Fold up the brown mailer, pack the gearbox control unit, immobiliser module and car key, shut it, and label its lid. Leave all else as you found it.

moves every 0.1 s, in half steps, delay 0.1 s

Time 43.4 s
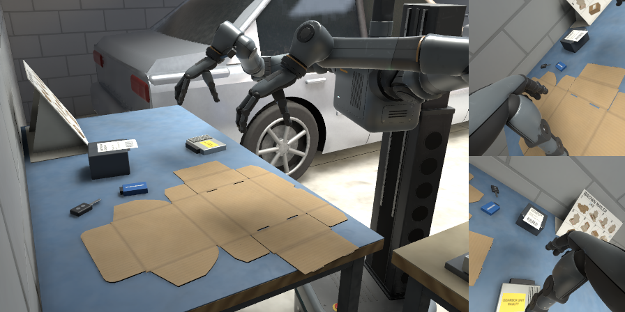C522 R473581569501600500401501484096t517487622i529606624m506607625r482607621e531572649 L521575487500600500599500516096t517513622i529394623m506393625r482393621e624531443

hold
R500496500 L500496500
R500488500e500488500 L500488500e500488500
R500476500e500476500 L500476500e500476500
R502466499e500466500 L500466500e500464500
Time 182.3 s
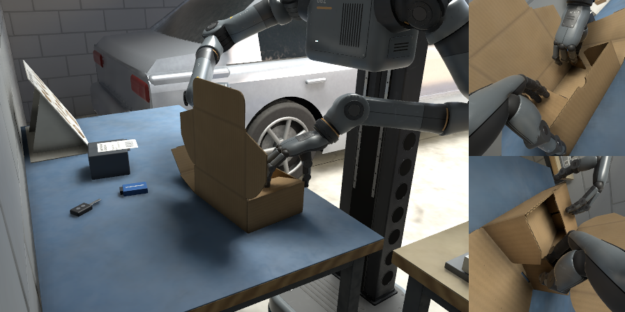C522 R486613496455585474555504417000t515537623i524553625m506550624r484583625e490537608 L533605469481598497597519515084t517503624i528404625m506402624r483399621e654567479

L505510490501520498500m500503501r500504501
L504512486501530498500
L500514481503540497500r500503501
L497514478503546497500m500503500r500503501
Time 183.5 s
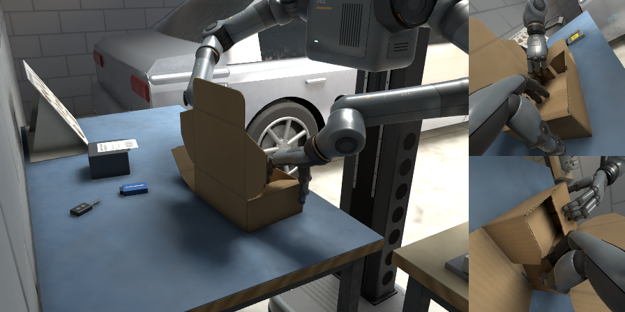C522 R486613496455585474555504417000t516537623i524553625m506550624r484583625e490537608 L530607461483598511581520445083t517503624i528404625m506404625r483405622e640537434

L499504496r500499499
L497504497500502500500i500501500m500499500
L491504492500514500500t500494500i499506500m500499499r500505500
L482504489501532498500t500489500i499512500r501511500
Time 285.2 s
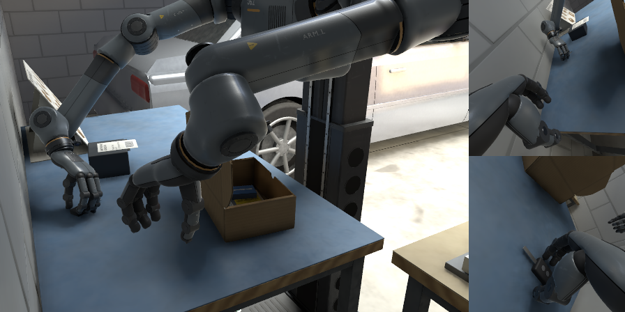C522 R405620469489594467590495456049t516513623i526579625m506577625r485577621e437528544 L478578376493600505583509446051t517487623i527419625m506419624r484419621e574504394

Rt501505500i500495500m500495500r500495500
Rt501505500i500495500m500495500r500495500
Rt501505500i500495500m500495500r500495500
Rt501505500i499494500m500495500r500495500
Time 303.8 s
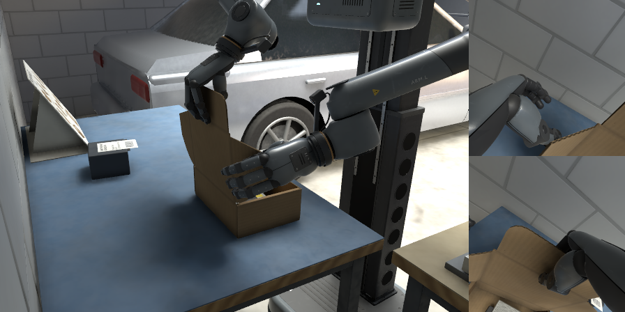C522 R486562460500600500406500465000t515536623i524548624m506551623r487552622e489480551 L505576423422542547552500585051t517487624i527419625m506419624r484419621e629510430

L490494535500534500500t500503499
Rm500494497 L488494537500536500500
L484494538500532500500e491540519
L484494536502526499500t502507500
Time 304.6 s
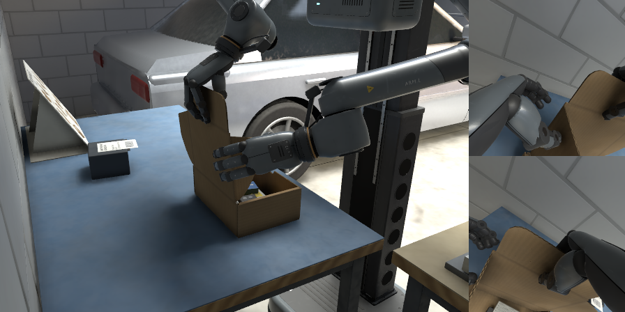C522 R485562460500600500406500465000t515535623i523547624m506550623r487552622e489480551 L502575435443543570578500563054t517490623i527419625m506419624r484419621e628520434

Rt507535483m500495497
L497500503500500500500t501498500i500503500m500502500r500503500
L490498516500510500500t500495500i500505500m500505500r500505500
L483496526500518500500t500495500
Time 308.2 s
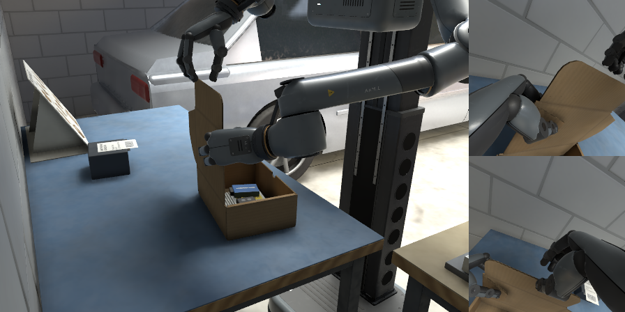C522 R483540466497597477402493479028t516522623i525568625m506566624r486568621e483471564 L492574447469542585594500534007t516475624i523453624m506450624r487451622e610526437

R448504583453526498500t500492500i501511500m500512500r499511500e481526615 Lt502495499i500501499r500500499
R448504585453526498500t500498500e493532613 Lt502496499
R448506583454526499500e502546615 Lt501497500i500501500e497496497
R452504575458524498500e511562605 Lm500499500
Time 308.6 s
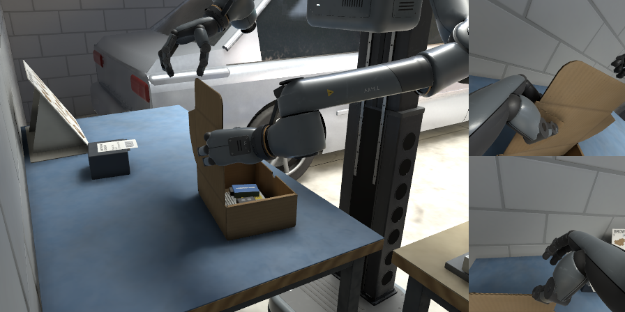C522 R471540483489584446401489502052t516512623i527581625m506580624r484581621e479477589 L491574447469542585594500534008t516476624i523453624m506449624r487451621e610527437

R469504549475516499500e512548567 Lt501495499
R487504519e506520525
R498502501498502501500e501504502 Lt501496499
Lt502495499
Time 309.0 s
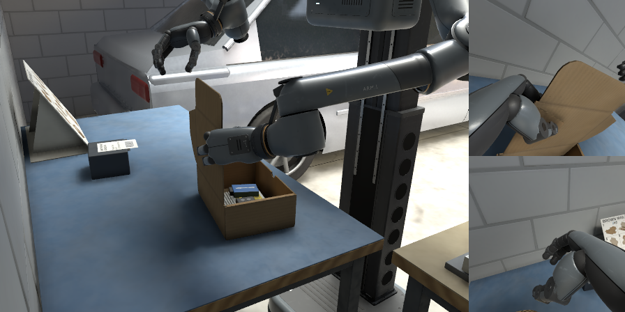C522 R466541492484574435401490513052t516513623i527581625m506580624r484581621e482485604 L491574447469542585594500534008t516475624i524452624m506449624r487451621e610526437

R501500498 Lt502492499i500503499m500501500
Lt501491499i500504499
Lt501490498i500505498m500503500e500518515
L500500500500502500500t501492499m500502500e504538532
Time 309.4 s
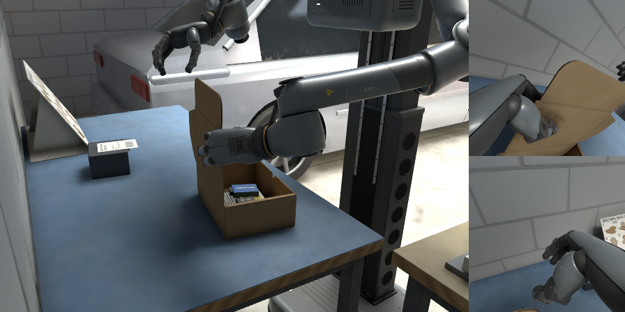C522 R466541491483574435401490514052t516513623i527581625m506580624r484581621e482486604 L491574447469542585594500534007t516474624i524452624m506449624r487451621e610526436

Lt501494499i500505498r500499500e502546539
Lt501495499i500504499e499546544
Lt501496499i500503499m500499500e494544548
R499500502 L502500501500498500500t501497499i500503499e492542550
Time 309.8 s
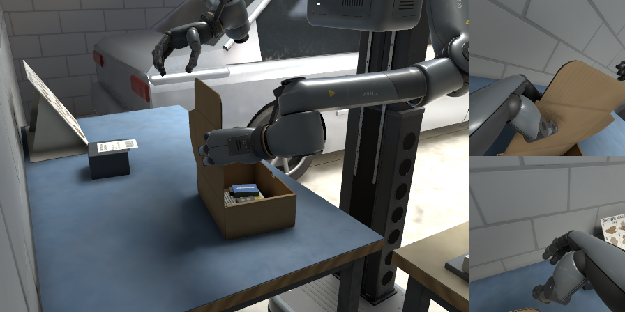C522 R466541491483574435401490514052t516513623i527581625m506580624r484581621e482486604 L491574447470542585594500533007t516474624i524451624m506450624r487450621e610535444

R493500512494502500500e506516519 L507500504500494500500t500499500i500501500m500501500e508532541
R486500521487506500500e511530534 L513500509500492500500t499500500i500499500m500501500e521522529
R483502526484508501500e514534540 L513500509500492500500t500501500i500497501m500499500r500499500
R483500528484510501500e516534539 L511500503501494502500t500501500i500497500m500497500r500498500
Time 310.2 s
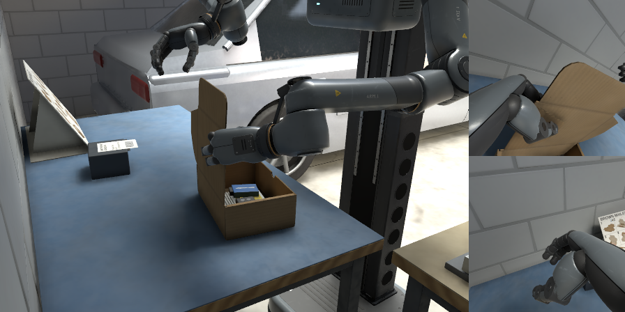C522 R464541494481570431402491517052t516513623i527581625m506580624r484581621e483488607 L493574448466542584593500537008t516475624i524452624m506450624r487449621e612542453

R482502529485510500500e517532537 L514500498500494500500t501502500i501493502m500497500r500497500
R483504526485508500500e519532534 L517500495500490500500t501504500i501492500m500492500r499492501
R486508521485508500500e517530528 L520500492500488500500t501508499i501486499m500485500r498483499
R487510519485508500500e516526524 L522498489500486500500t501511499i502481499m500479499r498483498
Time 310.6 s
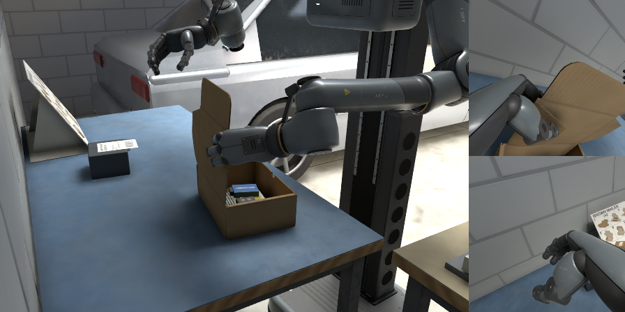C522 R460542500476562425403493524052t516513623i527581625m506580624r484582621e487495615 L496574447461542582590500543020t516480624i524445625m506443625r486441622e617543455

R488514516487508500500e514524519 L523498487500486500500t501509499i501486500m500483499r499487497
R489516518487508500500e516526518 L524500484500486500500t501506499i501490500m500493500r499494500
R489516518487508500500e518530518 L525502480500482500500i500497500r500499501
R488518516487506500500e520534517 L527502477500478500500t501493500r500499501
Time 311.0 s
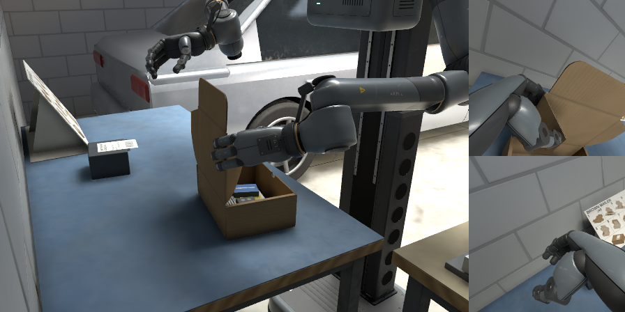C522 R457544504472554421405495531052t516513623i527581625m506580624r484581621e490501620 L501574444452543577585500553048t517490623i526427624m506425624r485424621e624543457

R493524511492504500500e521538513 L526502475500476500500t500489500i500503500r500501500
R498530507494504500500e521540506 L525504473500474500500t501480499i499509499m500503499r500502500
R499532502e520540502 L522506470500474500500t501474495i499514497m500506498r500504499
R498534501496502501500e521540502 L519504467501474502500t502476494i499512497m500508498
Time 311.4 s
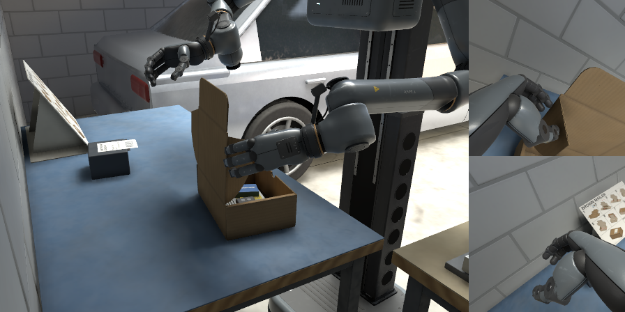C522 R456550506469550419406497534052t516513623i527581625m506580624r484582621e495509622 L506575437439543567574500568029t518476622i525432624m506427624r485426621e633544460

R499534502496502501500e523542501 L520494448501476502500t499509502i501492501m500499501r500499500
R499534502e526540503 L521480433498482499500r500499501
R498534501498502501500e527540500 L515444452483498486500
R500534500496502501500e527540498 L503408482470512476500
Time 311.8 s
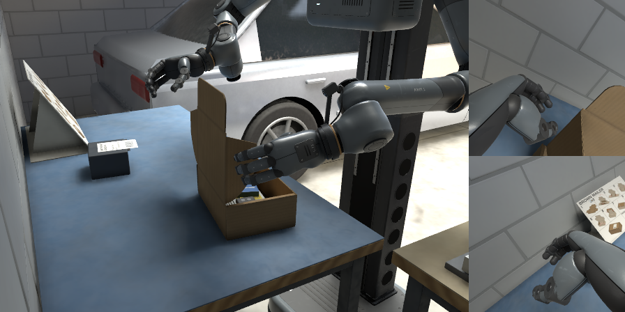C522 R455557506468548418406497535052t516513623i527581625m506580624r484582621e500518623 L510572425430545556563501578031t517476623i526429624m506428624r485427621e636544463

R501536502496502499500e529540499 L496392499463518469500t500502500
R501534502496502499500e531540499 L493392504462520470500
R499534502e534538496 L491400511462520470500
R498534501498502501500e536538495 L488412522462520470500
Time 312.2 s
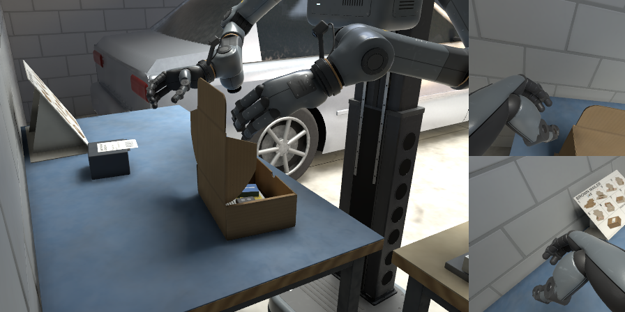C522 R456565506467546417407498536052t516513623i527581625m506580624r484582621e506526622 L509550425450572547573507567036t517479623i526427624m506427625r485427621e636536451

R499534498496502501500e538538493 L477432549464520471500
R500534500496502499500e539540492 L466456575467520473500
R499534502498502499500e541538492 L459474592469518474500
R499534502498502501500e545538488 L457486599470516476500
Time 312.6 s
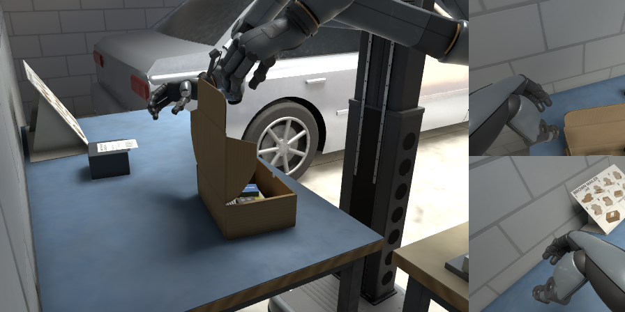C522 R456573506466544417407499537052t516513623i527581625m506580624r484582621e514535621 L505538436473591530584507554036t517480623i526427624m506427625r485427621e627527439

R498534501496502501500e548538485 L456490603470516478500
R500532500496502501500e548534485 L458492601472516477500
R500520500e531520491 L454494596472516477500
L448500585472516477500
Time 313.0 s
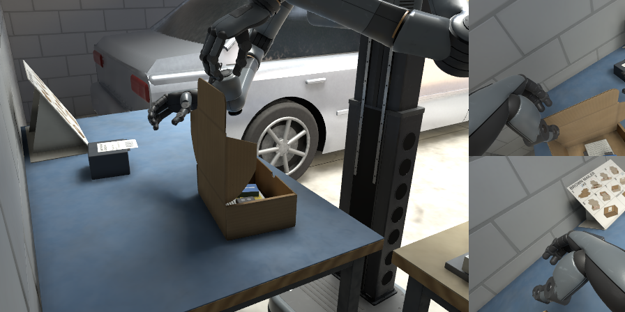C522 R456580506465542416408500538052t516513623i527581625m506580624r484582621e524543618 L497536458492599510590503543036t517480623i526427624m506427625r485427621e606523435

L446522548483510486500
L449546509494504495500
L471566494
L494576494
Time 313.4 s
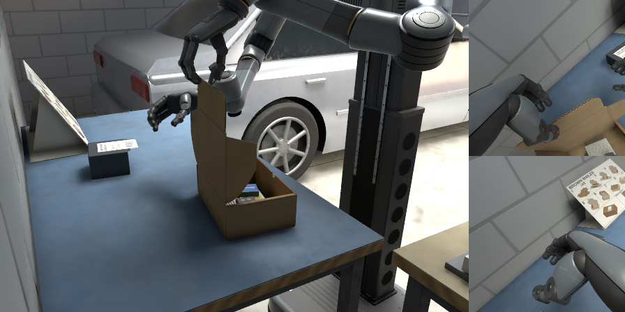C522 R455580507465542416408500539052t516513623i527581625m506580624r484582621e525543617 L486543466501600499593500538036t517480623i526427624m506427625r485427621e588521438

L503582495
L502576499
L501548502
hold
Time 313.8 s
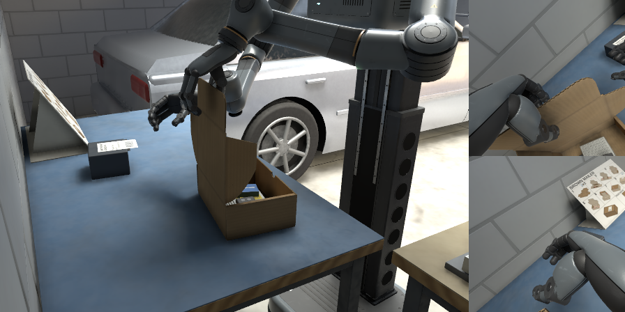C522 R456580506465542416408499538052t516513623i527581625m506580624r484582621e525543617 L486559465500600500593500537036t517480623i526427624m506427625r485427621e591527441

hold
R502500499
hold
hold
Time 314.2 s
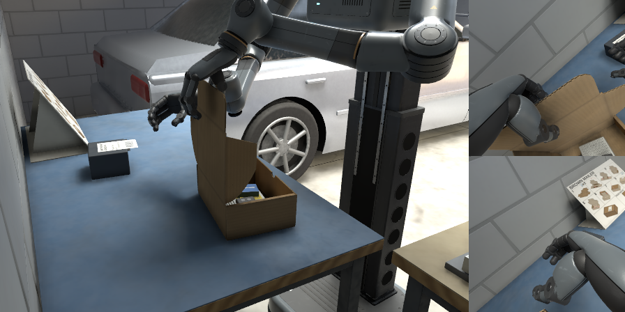C522 R456580506465542416408499538052t516513623i527581625m506580624r484582621e525543617 L486560465500600500593500538036t517480623i526427624m506427625r485427621e592527441

hold
hold
hold
R508500506500506500500e516508499 Lt500497500i500502500m500503500r500503500
R512500511500510500500e530516497 Lt500495500i500504500m500505500r500506500
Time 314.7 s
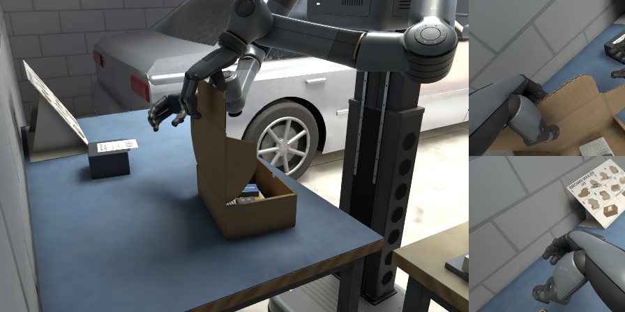C522 R456580506465542416408500539052t516513623i527581625m506580624r484582621e525543617 L486560466500600500593500537036t517480623i526427624m506427625r485427621e592527441

R511500509500508500500e529514498 Lm500505500
R506500505e520510498 Lt500496500i500504500m500505500r501506500
R504500501e518508499 Lt500497500i500504500m500505500r501506500
R503500503e520508498 Lt500497500i500504500m500505500r501506500
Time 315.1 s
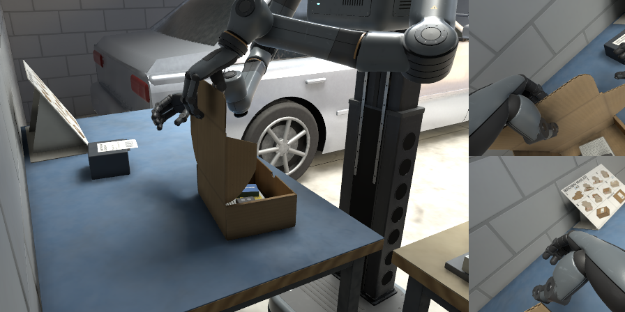C522 R458580508461542418410500543052t516513623i527581625m506581624r484582621e531546617 L486560466500600500593500537026t517475623i525431624m506433625r486433621e592527441

R503500503e520508498 Lt500497500i500504500m500505500r501506500
R505500503e518506499 Lt500496500i500504500m500505500r501506500
R507498502e519506500 Lt500496500i500504500m500505500r501506500
R511498503500498500500e523506501 Lt500496500i500504500m500505500r501506500
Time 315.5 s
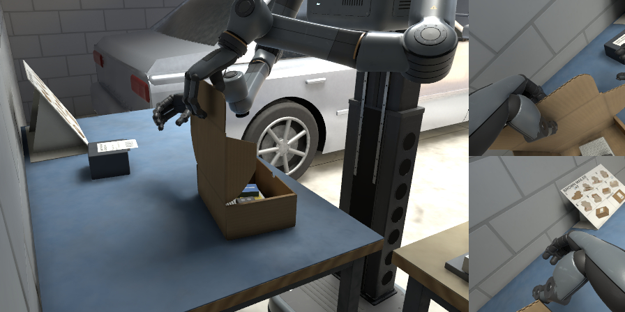C522 R459580509461542418410500543052t516513623i527581625m506581624r484582621e535548616 L486560465500600500593500537017t517471623i525436624m506439625r486441621e592527441

R518500505e532508503 Lt500496500i500504500m500505500r500506499
R525500505500496500500e543510504 L500502500t500501500i500504500m500505500
R533500505e549510502 L500506500i500504500m500505500r500502500
R536500502500496500500t500498501e551508501 L500512500i500504500
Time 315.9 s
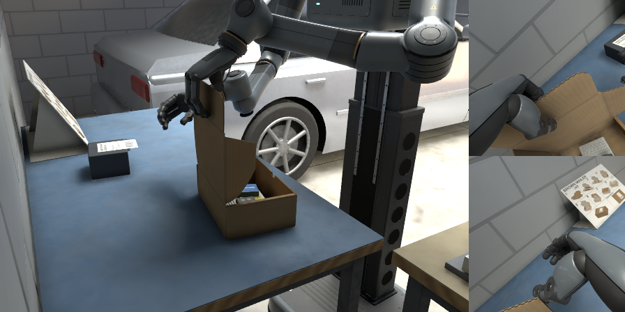C522 R462580509463543418409500541051t517514623i527581625m506581624r484582621e542549616 L486560466500600500593500537009t517468624i525441624m506445625r487448621e592527441

R539498497498494501500t501497501e551508497 Li500505500
R541496492498494501500t501497500e554508492 Li500505500
R541494483500496500500e548508487 Lt501494499i500501499m500501499r500503500
R539492478500494500500t501497500e530504489 Lt502483496i500505497m500504498
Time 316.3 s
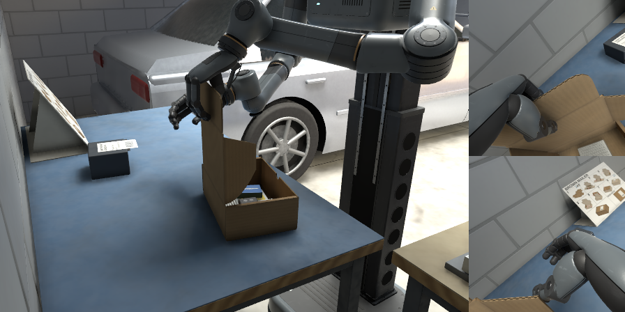C522 R470580509466542416407500538051t517514624i527581625m506581624r484582621e553551616 L486561466500600500593500537008t516471624i524446625m506449625r487449621e592528442

R532494474500482500500t501497500e502500501 Lt503471490i499511494m500508496
R522494470501472502500e490498507 Lt505465484i499515492m500509495r501507497
R515494466500466500500e481498506 Li499511494m500510494r501510495
R514494464500464500500t500497499 Lt506467484i499511494m500511494
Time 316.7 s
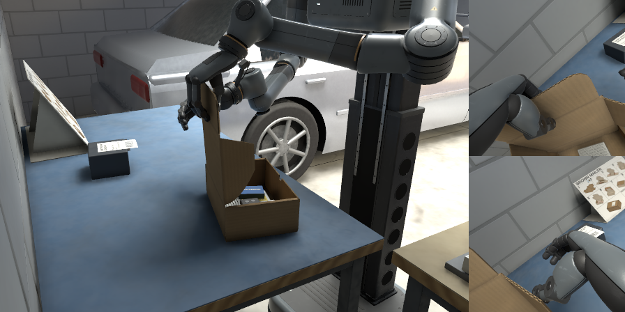C522 R478579503477542412403500525051t517513624i527581625m506581624r484582621e555551615 L486561465500600500593500537000t516466623i524453621m506450624r487448623e592528441

R513494460500468500500 Lt506468485i499511495
R514494462500474500500t502494500 L501500502
R509496474500484500500
R503498491
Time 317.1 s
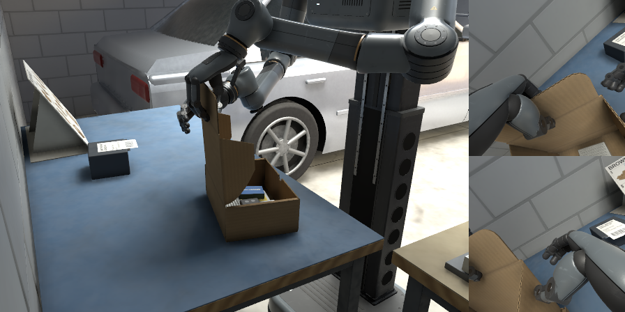C522 R481578495498542409400500502050t515514623i527581625m506581624r484582621e546550617 L486561465500600499593500537000t516466623i524453622m506450624r487448622e593528441

Rt502496501
hold
R501500496500500500500t501502501i500497500m500498501r500497500
R503498482500490500500t501504500i500495500m500496501r500495500
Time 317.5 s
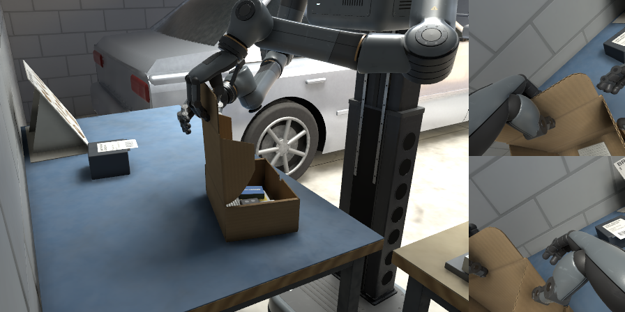C522 R481577494500542409400500499054t517510624i527581625m506581624r484582621e544550617 L486561465500600500593500537000t516466623i524453622m506450624r487448622e593528441

R507496469500482500500t500504500m500495500r500495500
R505498463500478500500t501504500i500495500m500494500r500495500
R502500464501478498500t501505500i499494500m500494500r501494500
R498500467502482499500t501500500m500495500r501494500
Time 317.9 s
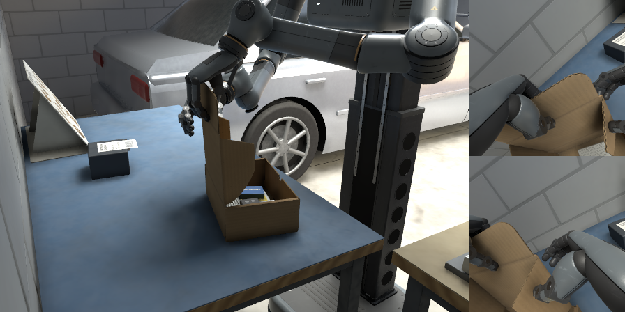C522 R482577489511542410401499488045t516514624i526576625m506575625r485576621e537548616 L486561465500600500593500537000t516465623i524453622m506450624r487448622e593528441

R497500470500486500500i499494500m500494500r501494500
R496502474500488500500i499494500m500495500r501494500
R495500478500488500500i499494500m500495500r501494500
R495500483500490500500i499494500m500494500r501494500
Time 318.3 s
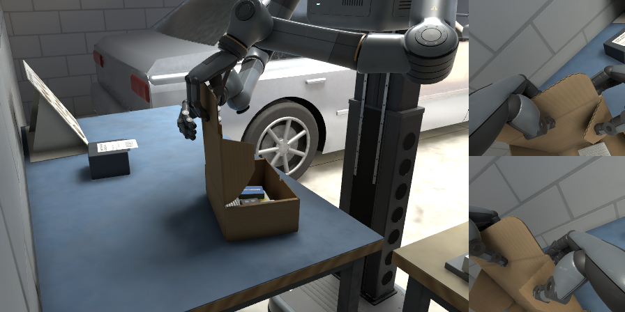C522 R482577483522542412403500476039t516513624i525568625m506568625r486568621e527546613 L486561465500600500593500537000t516465623i524453622m506450624r487448622e593528441

R493500485500492500500i499494500m500494500r501494499
R495500489500492500500i499494500m500494500r501494499
R495500491500492500500i499494500m500494500r501494500 Lt507468484m500511494
R496500493t501507499i500498499m500499499r501494500
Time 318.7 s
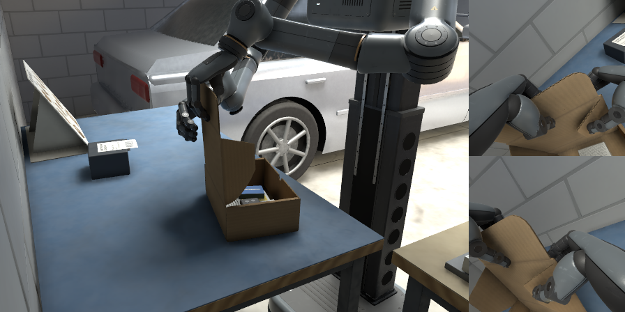C522 R481577480528542414405500469032t516513624i525561625m506561625r486561621e521544611 L486561465500600500593500537000t516465623i524453622m506450624r487448622e593528441

Rt501515498i500495497m500499498
R501500498t502524496i499492496m500497498r500498500
Rt502526494i499489496m500495498
R500498500
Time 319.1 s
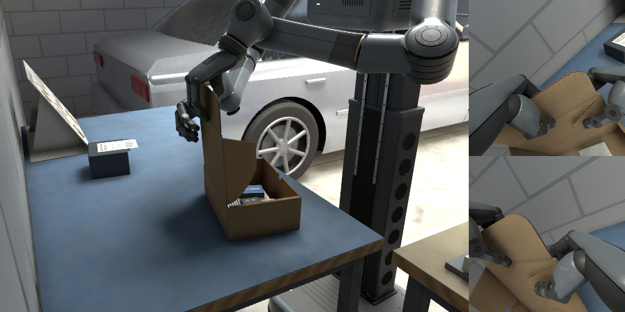C522 R481577478530542414406500467018t516522623i524554622m506558623r487555621e520544610 L486561465500600500593500537000t516465623i524452622m506450624r487449622e593528441

Rt503520494i499491497m500493498r500496500 Lt506469486i499514493m500511494
Rt503518495i499489496m500494499r501494500
Rt503518495i499487496m500494500
Rt504521494i499486495m500494499r500495500
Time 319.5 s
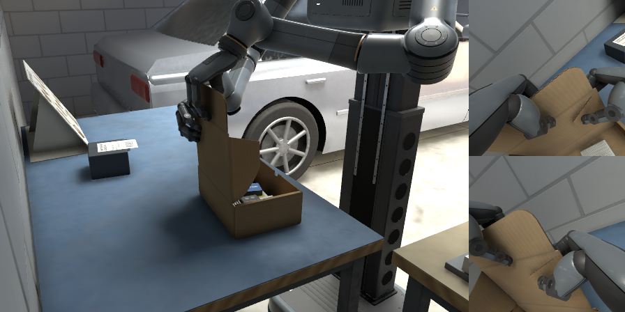C522 R481577479530542414406500467005t516530622i524551622m506552622r487552621e520544610 L486561465500600500593500537000t517465623i524451622m506451624r487451621e593528441

Rt504523493i499485494m500494498r500495498
R501500498i499485494m500494498r500495498 Lt504476491i499511495m500508496r500504498
Rt504522493i499486494m500495498 Lt501491498i500504499m500503499r500501499
Rt504519495i499489496m500496499r500497498 Lt500501500i500499500m500499500r500499500
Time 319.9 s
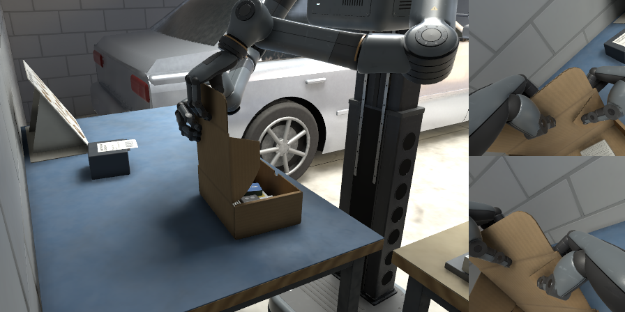C522 R481577479530542414406500467004t516528623i524549624m506550623r487550622e520544610 L486561465500600500593500537000t517465623i524451622m506451624r487451621e593528441

Rt503516496i499491496m500498499r500497499 Li500498500m500498500r500498500
Rt503512497i499493497r500498499 Lt500501499m500498499r500498500
Rt503509498i500495498m500499500r500499500 Lt501501500i500498500m500498500r500497500
Rt502506499i500496499m500500501 Lt501505499i501493500m500493500r499493500
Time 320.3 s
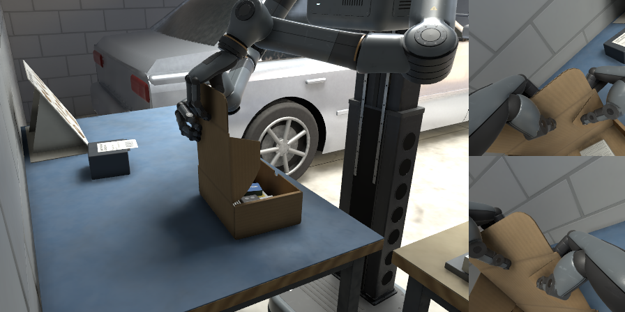C522 R481577479530542414406500467005t516527623i524548624m506550624r487549622e520544610 L486561466500600500593500537002t516467623i524449623m506449624r487450621e593528442

Rt502505499i500497499 Lt501510500i501486501m500488500r499487500
Lt500514500i502481502m500484500r499484500
Rt502504500i500498499m500500499 Lt500516501i502480502m500483501r498483500
Rt502504500 Lt500517501i502480501m500482501r498482500
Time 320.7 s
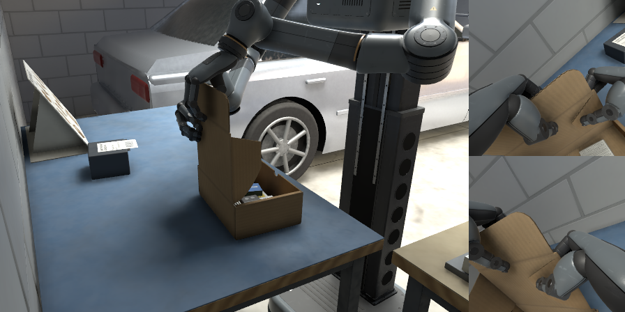C522 R481577479530542414406500467007t516526623i524548624m506550625r487549622e520544610 L486561466500600500593500537023t517477623i525436624m506438624r486437621e592528442

Rt501504500i500501500m500501500 Lt500514500i502484500m500481500r498481500
Rt501503499 Lt500507500
hold
Ri500502500
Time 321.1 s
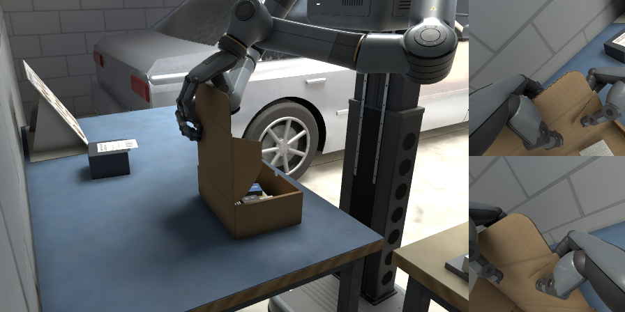C522 R481577479530542414406500467008t516525624i523547624m506550624r487549622e520544610 L486561466500600500593500537062t517494624i527415625m506415624r484415621e592528442

Rt501505499i500501500r500498499
Rt501509499i500500499m500499500 L500492500
Rt501511498m500499499 L500458500
L500420500
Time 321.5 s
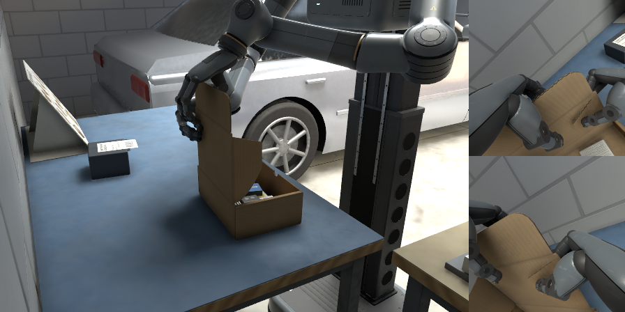C522 R481577479530542414406500467007t516525624i523547624m506550624r487549621e520544610 L486560466500600500593500538064t517494624i527414625m506413624r484413621e592528441

Rt502508499 L498406499e476466482
Rt502507499 L488412495501504502500
R499502498496500499500 L460444487496514507500
R499506498493500496500t501506499m500500501 L435478480491522513500
